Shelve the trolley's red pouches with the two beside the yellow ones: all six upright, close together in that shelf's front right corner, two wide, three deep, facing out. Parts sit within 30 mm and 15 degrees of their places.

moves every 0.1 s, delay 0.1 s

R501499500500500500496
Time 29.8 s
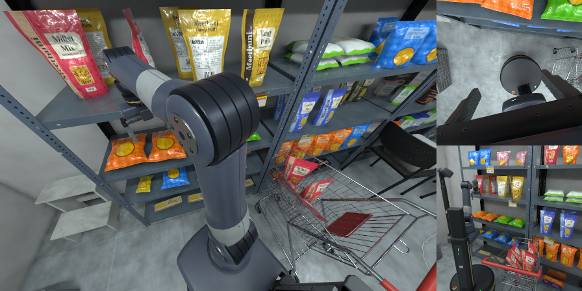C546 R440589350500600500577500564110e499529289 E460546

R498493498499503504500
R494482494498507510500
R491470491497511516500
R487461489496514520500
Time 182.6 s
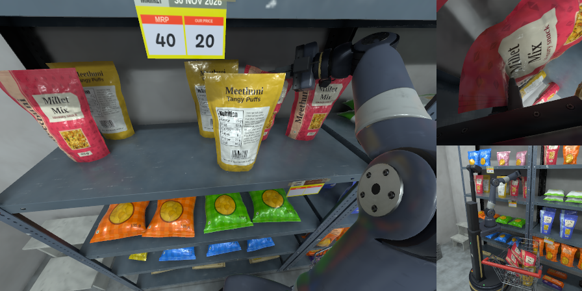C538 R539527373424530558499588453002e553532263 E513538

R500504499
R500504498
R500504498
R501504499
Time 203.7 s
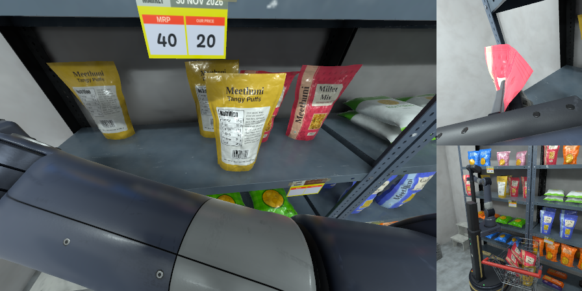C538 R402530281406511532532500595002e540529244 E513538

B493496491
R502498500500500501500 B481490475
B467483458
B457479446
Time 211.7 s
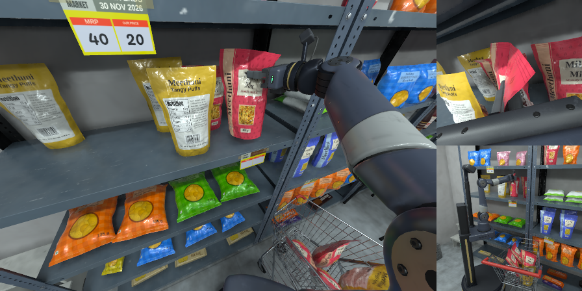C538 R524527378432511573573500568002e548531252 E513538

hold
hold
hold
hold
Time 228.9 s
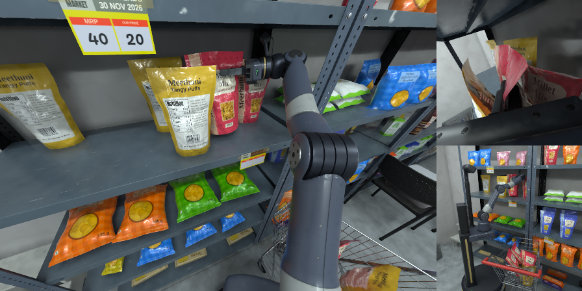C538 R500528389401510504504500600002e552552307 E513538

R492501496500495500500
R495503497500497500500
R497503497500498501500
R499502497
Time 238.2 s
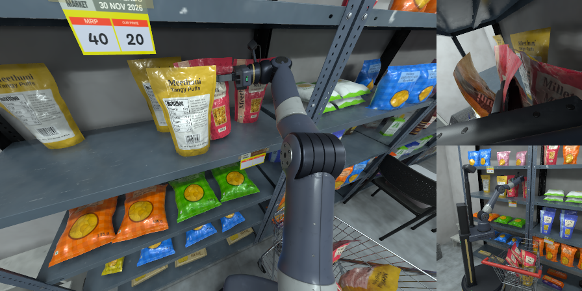C538 R493533387401511498498500600002e549552307 E513538

R501503498
R501504498
R501504498
R501504498
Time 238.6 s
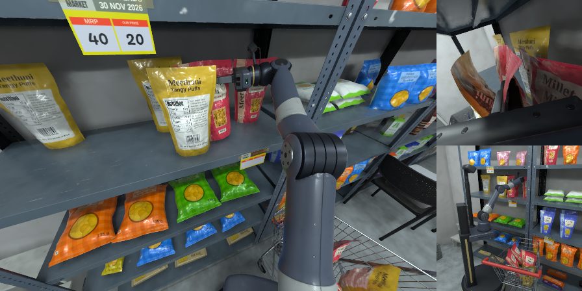C538 R493535387401511498498500600002e549551306 E513538

R501504498
R501504498
R501505498
R501496498
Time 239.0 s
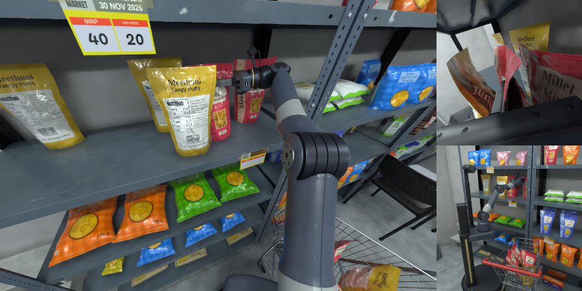C538 R493537387401510498498500600002e549550305 E513538

hold
hold
hold
hold
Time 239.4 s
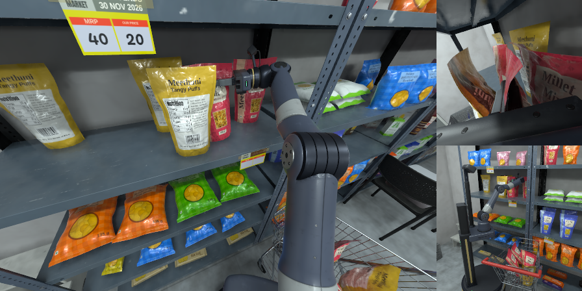C538 R493537387401511498498500600002e549551306 E513538

hold
hold
hold
hold
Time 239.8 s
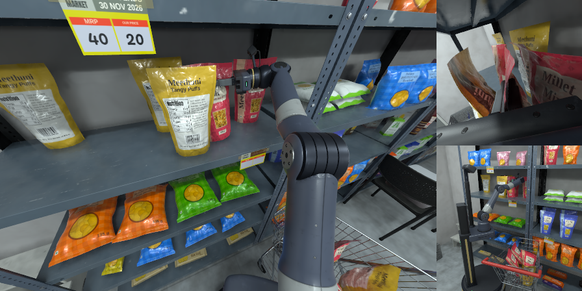C538 R493537387401511498498500600002e549551306 E513538

R505500500
R510502502
R512503503
R511502503
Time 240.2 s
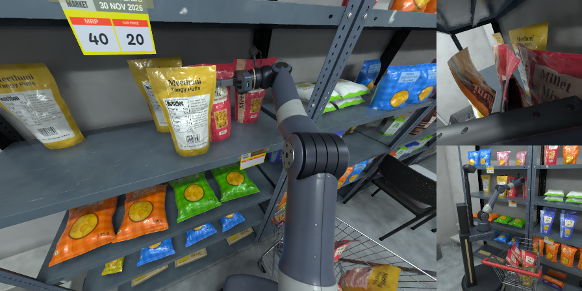C538 R495537388401511498498500600002e550551306 E513538

R507501501
hold
R501499498
hold
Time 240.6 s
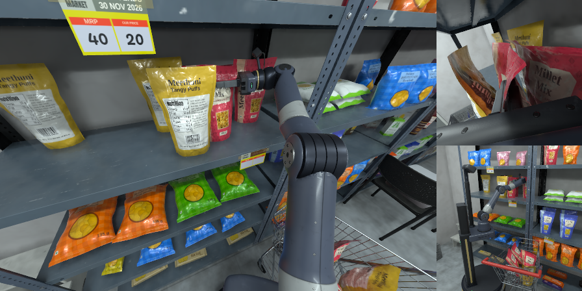C538 R498538389401510498498500600002e551553308 E513538

hold
hold
hold
hold
hold
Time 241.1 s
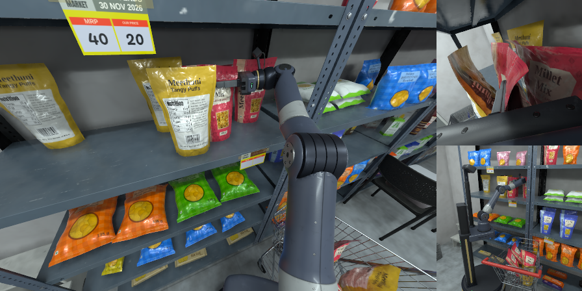C538 R498538389401510498498500600002e551553308 E513538

hold
hold
hold
hold
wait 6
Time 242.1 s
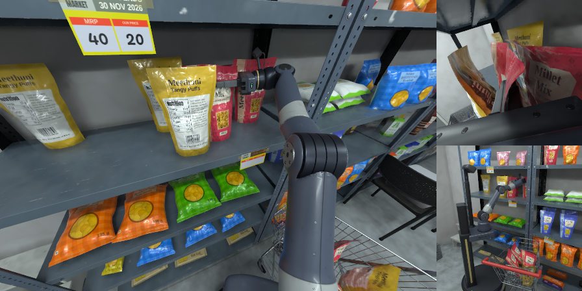C538 R498538389401510498498500600002e551553308 E513538

hold
hold
hold
R501499498501500499540
R501499497501500499540
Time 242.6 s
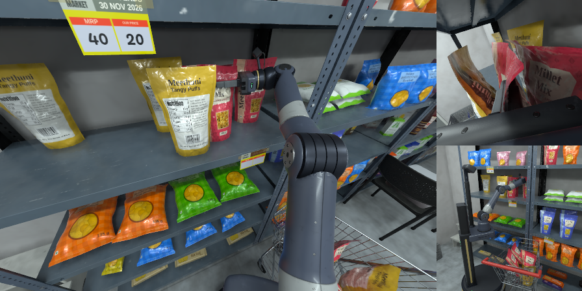C538 R498538389401510498498500600004e551553308 E513538

R502499497500500500540
R502499497500500501540
R502499498500500500540
R502498498500500500540
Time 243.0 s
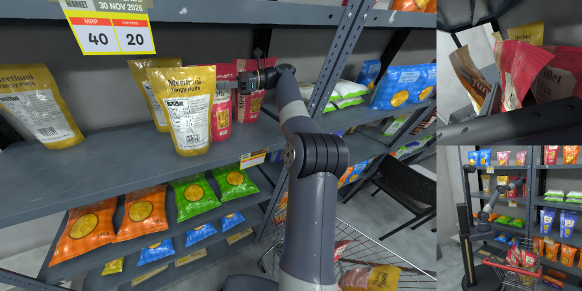C538 R498539389401511498498500600036e551552307 E513538

R502498498500500500538
R502499497
hold
hold
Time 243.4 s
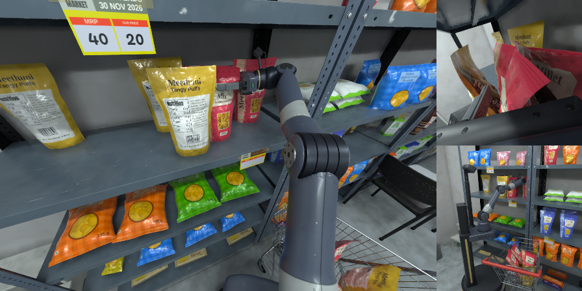C538 R499538388401511498498500600072e552552307 E513538

R501499498
R503499498500501500500
R512499499500505500500
R521499501501509500500
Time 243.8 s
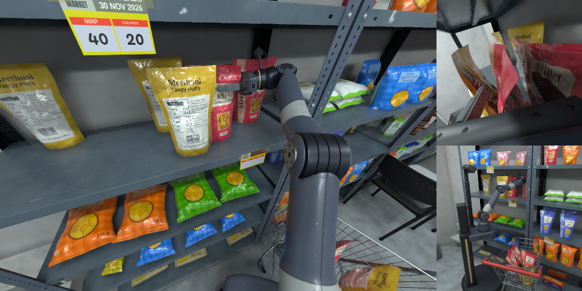C538 R499538388401511498498500600083e552552307 E513538

R524499502501512500500
R523499501500514500500
R519498500500515500500
R516499500500515500500
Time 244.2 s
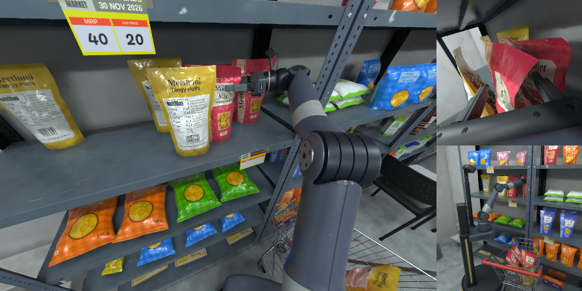C538 R509538390402511518518500598083e555543294 E513538

R514499500500515500500
R515499499500516500500
R514499498500517500500
R513500496500518500500
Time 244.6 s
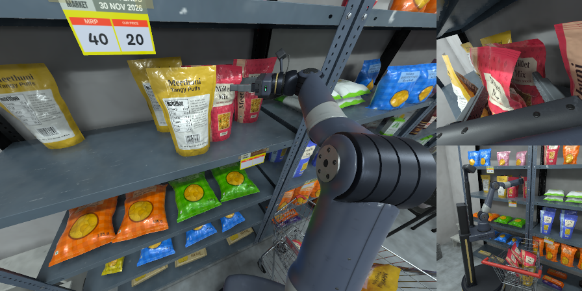C538 R516538390409510541541500591083e554537281 E513538

R512500495500519500500
R512499493500520499500
R512499493500520499500
R512499493500520500478
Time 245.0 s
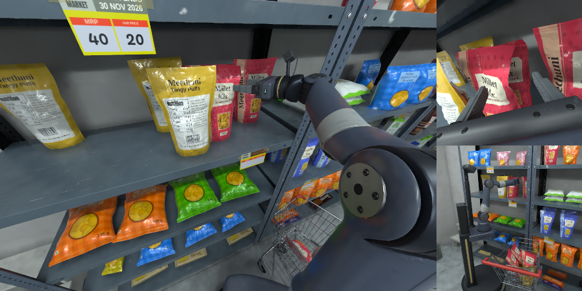C538 R521538389425511565566500576083e550532265 E513538

R516502492499520500500
R521508490497521501500
R533522486493521502500
R543536482488521503500
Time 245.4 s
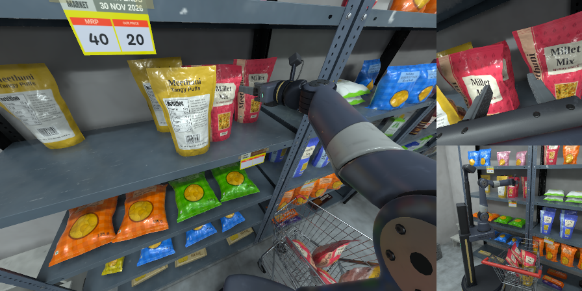C538 R529541385448512585585503552061e548531250 E513538

R549544480485520505500
R548546481485517506500
R548549481485515506500
R547550481484515506500
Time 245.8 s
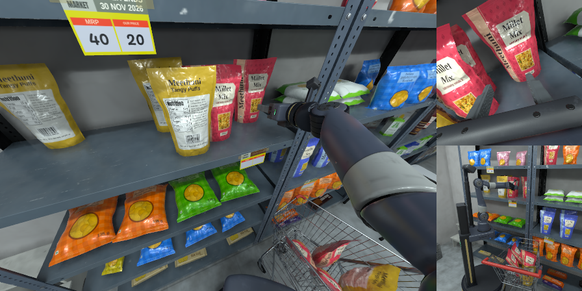C538 R548558378469526591595516527061e546531243 E513538

R547550480483515506500
R546551479483514506500
R546552478484514507500
R546551479484514507500
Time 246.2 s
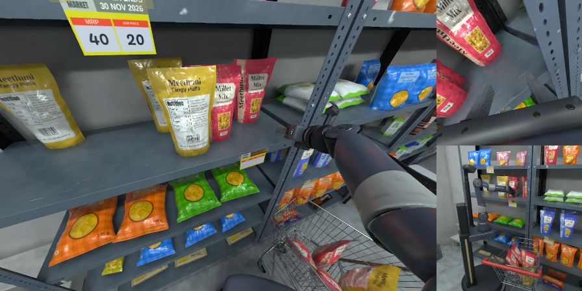C538 R570582369488548587596529498061e545531244 E513538

R544551479483514506500
R543552478483514506500
R543552477484514507500
R542552478484514507500
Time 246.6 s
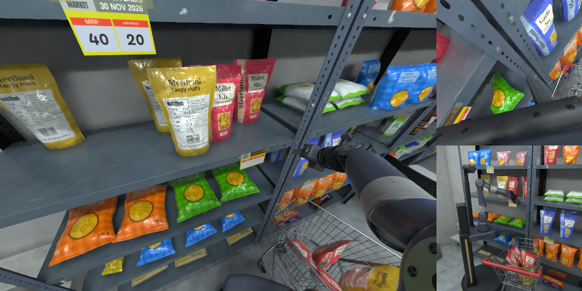C538 R587602361498565576591533474061e548531250 E513538

R542553477484515506500
R542552476484514506500
R541552475484514507500
R540551475485514507500
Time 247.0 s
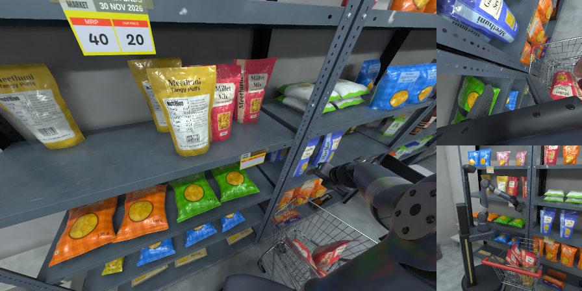C538 R608627350506583556578532445061e561533264 E513538

R539552475485514506500
R538552474485514506500
R538552473485514506500
R538552473486514506500
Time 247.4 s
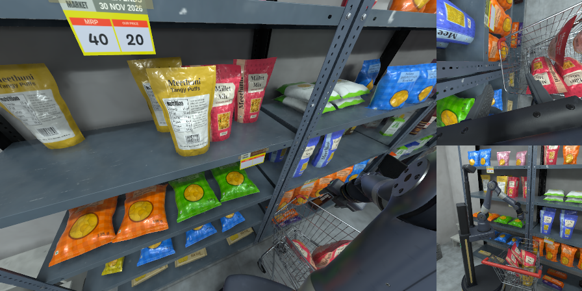C538 R623647341507592538563525427061e572538273 E513538

R537551473486514506500
R536550472486514506500
R534549472487513505500
R531546474488512504500
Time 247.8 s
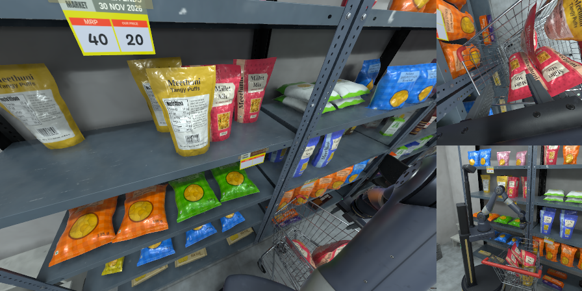C538 R639669329504599516545513411061e591550283 E513538

R525539478490511503500
R518528483493508502500
R510514491
R503504497499501500500
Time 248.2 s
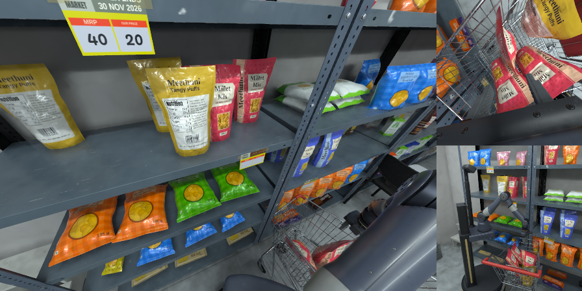C538 R650686320500600502530501405061e604563288 E513538

hold
hold
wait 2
R498499501
hold
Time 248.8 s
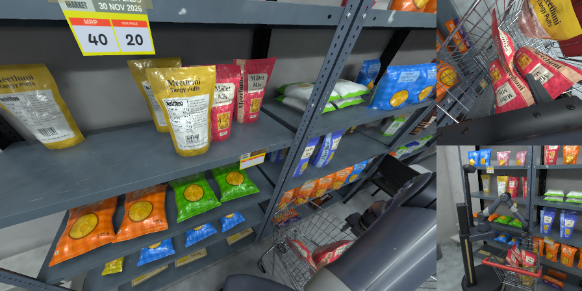C538 R651687320500600501529500404061e605564288 E513538

R498500501
hold
hold
hold
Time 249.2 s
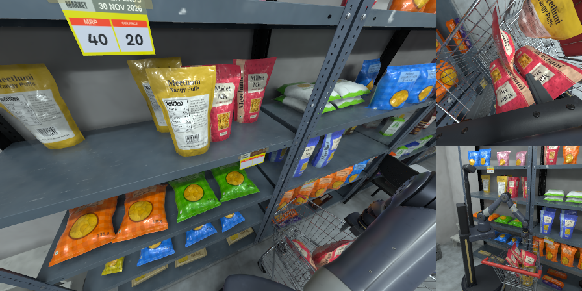C538 R651687320500600501529500404061e605564289 E513538

R507512501
R515527503499501500500
R520536505
R520539505
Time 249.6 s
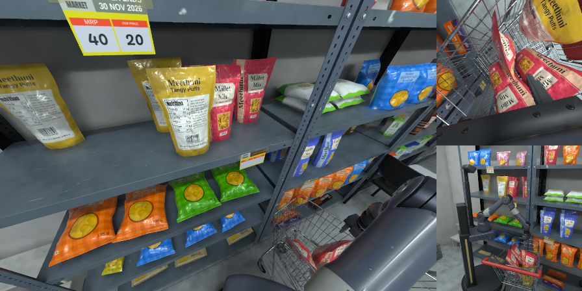C538 R656698322500600500528500404061e611573292 E513538

R516539503
R511538502
R506536501
R502533501
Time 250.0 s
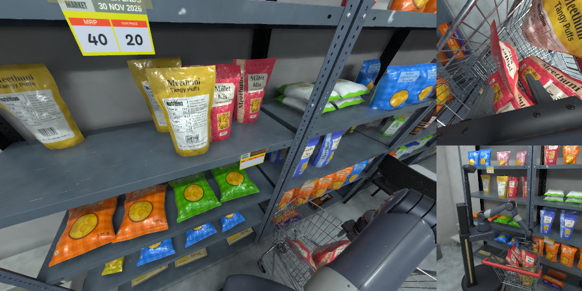C538 R661713323500600499528500404061e617585294 E513538

R500532500
R500531500
R500528499
R499524499
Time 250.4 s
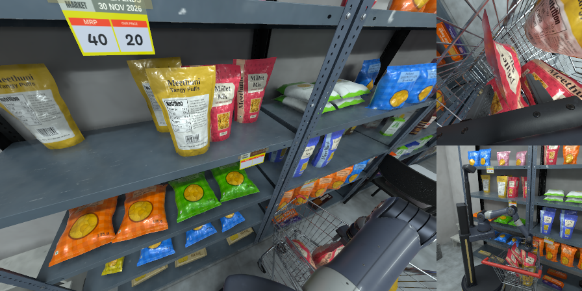C538 R661727323500600499528499404061e621597297 E513538

R499514499
hold
R500499500
R500499500500500500460
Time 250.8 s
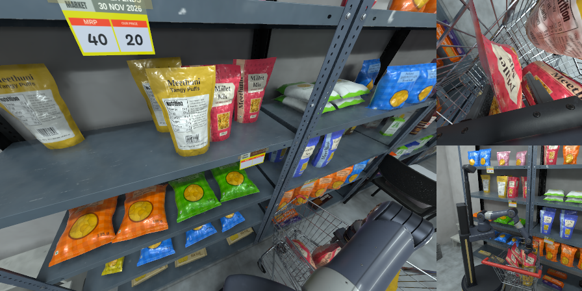C538 R661732323500600500528500404061e622603297 E513538

R499499500500500500460
R499499500500500500460
R499499499500500500460
R500499499500500500464
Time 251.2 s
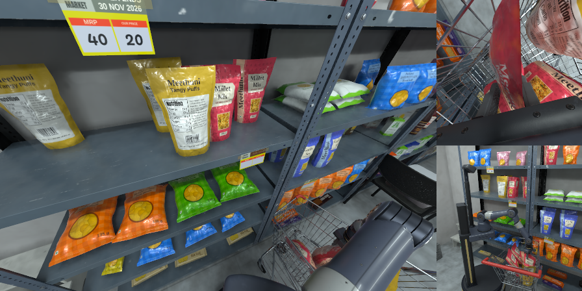C538 R661732323500600500528500404032e622603297 E513538

hold
hold
hold
R499499500
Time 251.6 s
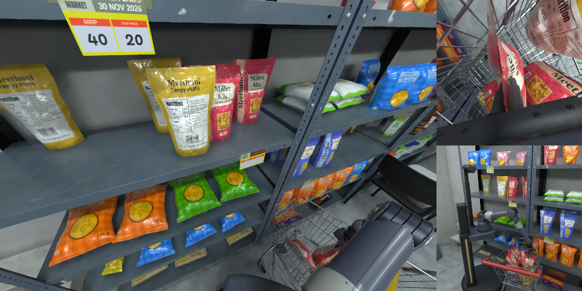C538 R662732323500600499528499404003e622603297 E513538

hold
hold
hold
hold
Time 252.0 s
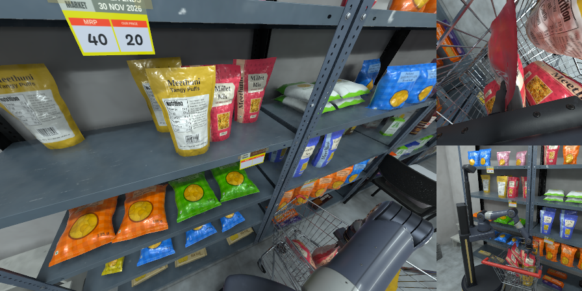C538 R661732323500600499528499404002e622603297 E513538

hold
hold
R500495499
R500491499
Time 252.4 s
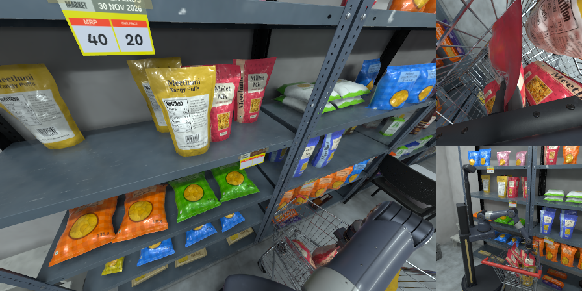C538 R661732323500600499528499404002e622603297 E513538

R499484500
R499477500
R499469500
R499462499501499500500
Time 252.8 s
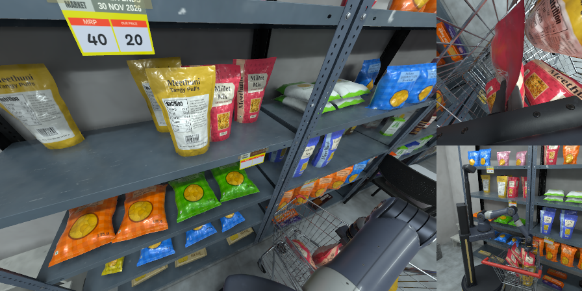C538 R661725323500600499528499404002e621598297 E513538

R498454500
R496449501501500500500
R491444503502501500500
R484439505504502501500
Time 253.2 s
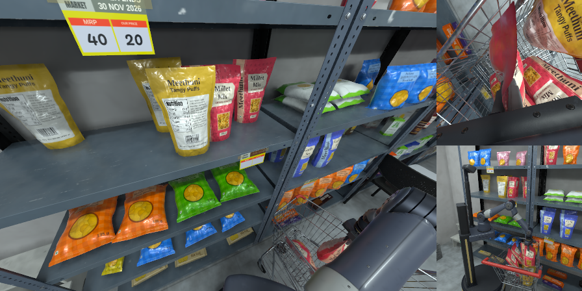C538 R660702324500600502528502404002e614578293 E513538

R478437506505503502500
R473437506506503502500
R470439506507502502500
R467439506508502503500
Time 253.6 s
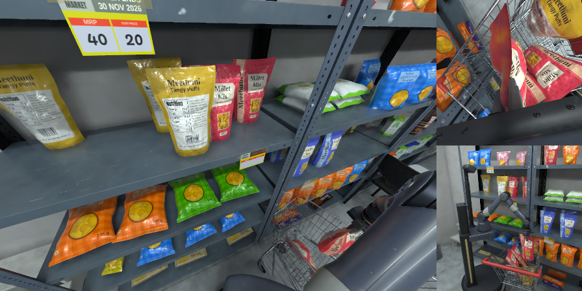C538 R650678326499600509525509404002e604562288 E513538

R465440506509503503500
R465442506510503502500
R464442505510503502500
R463443505510502503500
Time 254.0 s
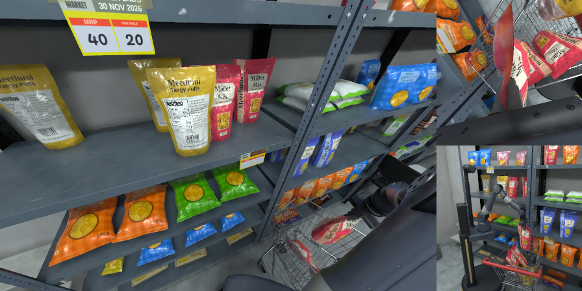C538 R636653328496597523520523405002e586545277 E513538

R462443506511502503500
R462442506512502503500
R462442505512501502500
R462442505513500502500
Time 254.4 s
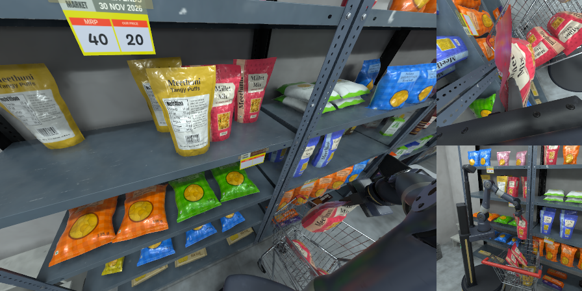C538 R619628331494592538516538409002e567534264 E513538

R462442506513500503500
R462441507514500503500
R464441509515499503500
R465439511515498503500
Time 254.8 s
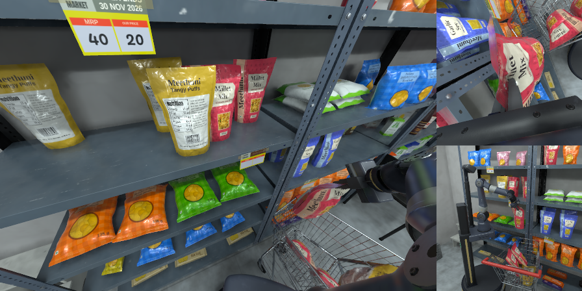C538 R603603333491583555515555418002e548531250 E513538

R468438513515497503500
R471438516515496503500
R474437519516494504500
R476436520516493504500
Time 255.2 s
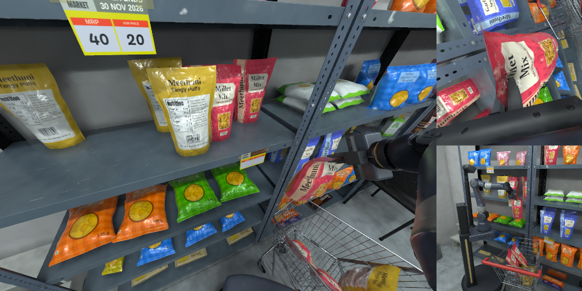C538 R589577339485569570516572432002e537532240 E513538

R477438520515493504500
R477439519515494504500
R478443516515494505500
R479448512514495505500
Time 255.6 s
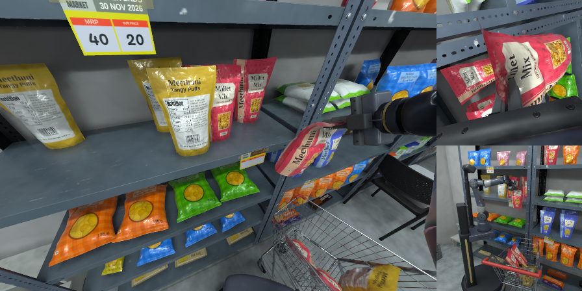C538 R578550347474552581517585451002e537532238 E513538

R482457509512496504500
R484463507510496504500
R486469505508497503500
R489476503507498503500
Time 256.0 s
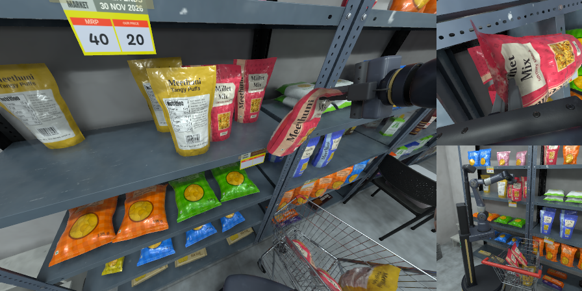C538 R570532351466537586514593465002e537532237 E513538

R493483502505498502500
R496488502504499502500
hold
R500498499
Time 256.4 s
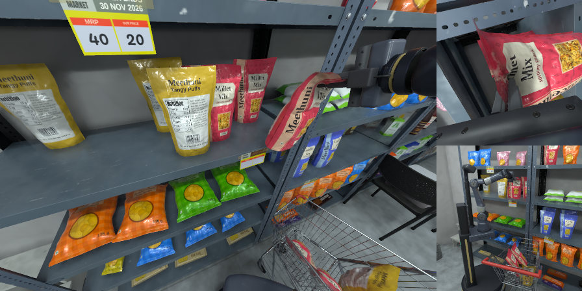C538 R567526352463531588512595471002e538532237 E513538

hold
hold
hold
hold
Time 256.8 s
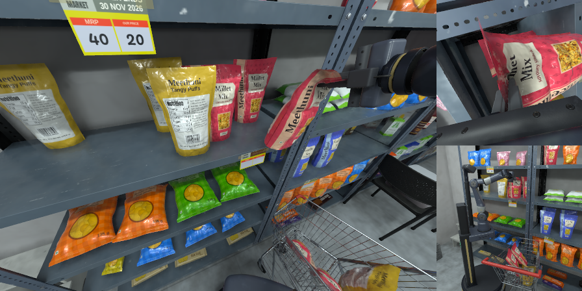C538 R567526352463531588512595471002e538532237 E513538

R501499500
hold
hold
R501499499
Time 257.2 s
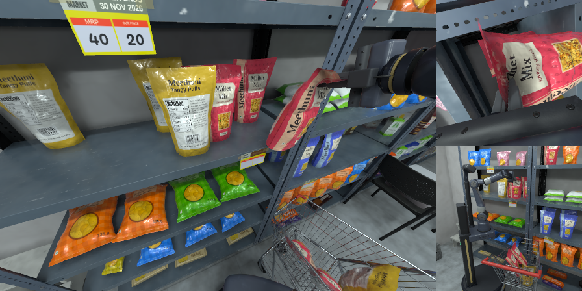C538 R567526352463531588513595471002e538532237 E513538

hold
hold
hold
hold
